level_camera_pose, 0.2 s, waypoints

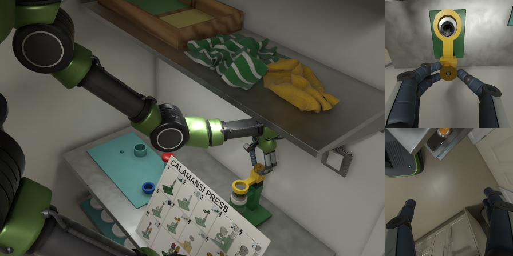R 244 975 393, 0 100 0, 100 0 7, 126, tips 0 -75 146, 12 74 147, -12 74 147. L 256 874 983, 0 100 0, -53 0 85, 28, tips 0 24 146, 12 -22 146, -12 -20 147. Base. Camera 1088, 2 59 80, 100 -4 0
R561744348500600500600500507126t500500500i500500500m500500500 L564719496500600500447500585028t500500500i500500500m500500500 B500500500

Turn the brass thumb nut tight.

L564719496500600500491500600010t500481493i500516496m500511496
